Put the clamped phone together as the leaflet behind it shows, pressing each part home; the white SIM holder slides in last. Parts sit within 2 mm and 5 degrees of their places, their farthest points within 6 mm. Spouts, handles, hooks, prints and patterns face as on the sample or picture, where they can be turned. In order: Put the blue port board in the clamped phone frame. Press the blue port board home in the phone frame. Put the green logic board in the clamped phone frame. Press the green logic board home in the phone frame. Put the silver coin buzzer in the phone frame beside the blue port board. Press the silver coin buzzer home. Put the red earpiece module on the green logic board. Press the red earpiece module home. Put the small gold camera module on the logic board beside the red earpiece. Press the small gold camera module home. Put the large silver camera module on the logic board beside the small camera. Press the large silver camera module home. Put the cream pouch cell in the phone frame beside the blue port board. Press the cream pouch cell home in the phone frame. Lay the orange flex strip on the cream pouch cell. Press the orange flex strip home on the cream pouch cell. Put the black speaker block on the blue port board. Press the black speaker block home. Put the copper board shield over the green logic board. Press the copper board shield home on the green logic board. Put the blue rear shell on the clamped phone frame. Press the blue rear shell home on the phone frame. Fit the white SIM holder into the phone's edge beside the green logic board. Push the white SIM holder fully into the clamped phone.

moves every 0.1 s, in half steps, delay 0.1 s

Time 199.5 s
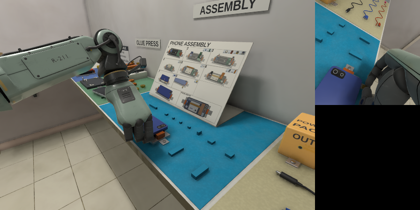C526 R484574344500599515548513414000t523544630i525567631m508554576r487552567e412518293

R503500504
hold
hold
hold
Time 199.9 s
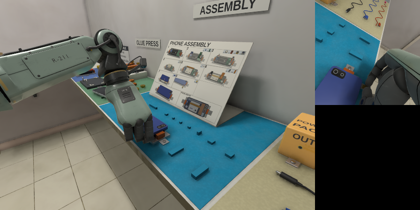C526 R484574344500599515548513414000t523544629i525568631m508554576r487552567e412518293

R505500503
hold
hold
hold
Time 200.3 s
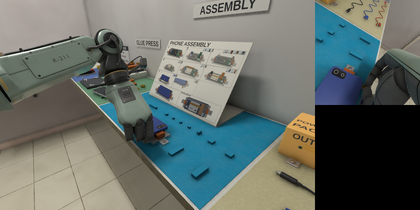C526 R484574344500599515548513414000t523544629i525568631m508554576r487552567e412518293

R498500500
R495498497
R495498497495502497500
R496498499491502496500
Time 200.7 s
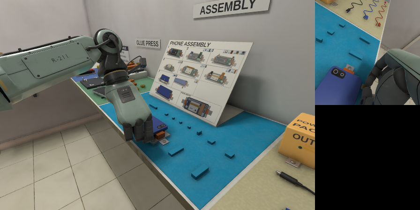C526 R483574344501599514548512413000t523544629i525568631m508554576r487552567e412518293

R498500502493502497500
R503502504
hold
hold
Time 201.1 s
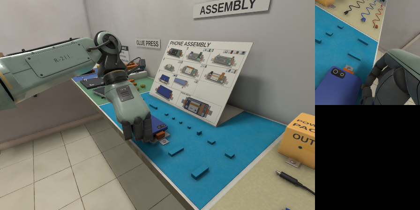C526 R484574344502599511547508412000t523544629i525568631m508554576r487552567e412518294

hold
R502500500
R502500502
R502500502
R502500502
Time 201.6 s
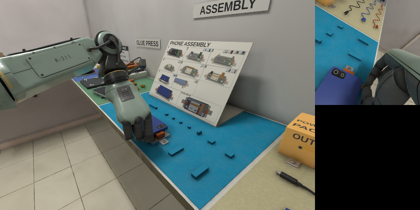C526 R484574344502599511547509412000t523544629i525568631m508554576r487552567e413518294

R502500502
R502500502
R502500502
R502500502
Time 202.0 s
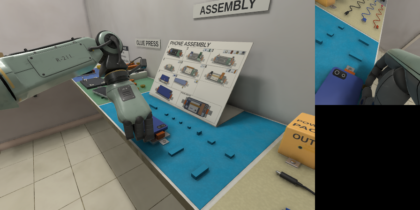C526 R484574345502599511547509412000t523544629i525568631m508554576r487552567e413518295

hold
hold
R502502500
hold
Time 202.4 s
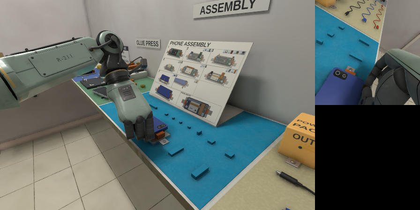C526 R485574345502599511547509412000t523544629i525568631m508554576r487552567e413518295

R502502502
hold
R505500503
hold
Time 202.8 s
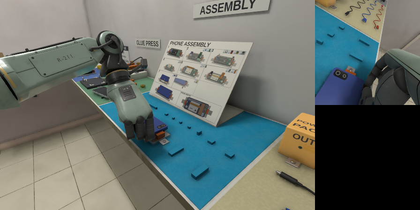C526 R485574345502599511547509412000t523544629i525568631m508554576r487552567e413517295

hold
R502502502
hold
hold
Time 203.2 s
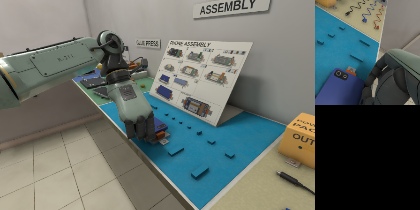C526 R485574345502599511547509412000t523544629i525568631m508554576r487552567e413517295

R505502503
hold
hold
hold
Rt501503499i500497499
